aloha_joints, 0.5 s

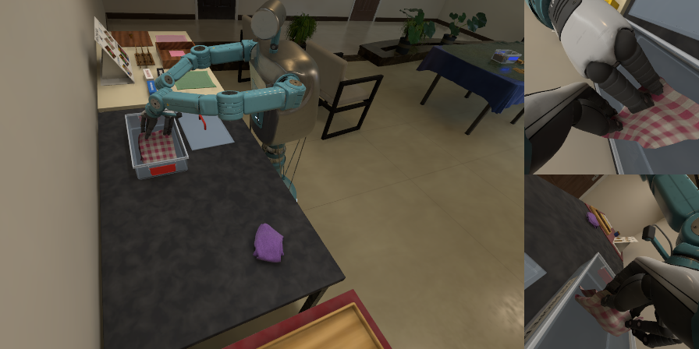R joints 94 5 -93 57 127 -40 -68, 598 117 113, 22 30 -93, -9 95 29, 0, tips 14 36 125, 21 50 125, 3 52 127. L joints 107 24 -108 65 102 -41 -40, 687 127 114, 33 22 -92, -33 94 11, 0, tips 15 -37 126, 21 -51 126, 7 -51 126. Torso joints 241. Base. Camera 582 1157 850, -30 -66 -69, -94 31 12
[1.862, 0.418, -1.882, 1.142, 1.784, -0.723, -0.707, 0.00, 0.015, -0.037, 0.126, 0.021, -0.051, 0.126, 0.007, -0.051, 0.126, 1.636, 0.096, -1.617, 0.993, 2.209, -0.690, -1.191, 0.00, 0.014, 0.036, 0.125, 0.021, 0.050, 0.125, 0.003, 0.052, 0.127, 0.241, 0.000, 0.000, 0.000]

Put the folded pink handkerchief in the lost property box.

[1.803, 0.209, -1.925, 0.976, 1.778, -0.665, -0.646, 0.00, 0.019, -0.071, 0.110, 0.019, -0.030, 0.116, 0.005, -0.040, 0.120, 1.569, 0.263, -1.603, 1.068, 2.267, -0.717, -1.337, 0.00, 0.018, 0.070, 0.110, 0.018, 0.030, 0.116, 0.005, 0.039, 0.120, 0.241, 0.000, 0.000, 0.000]
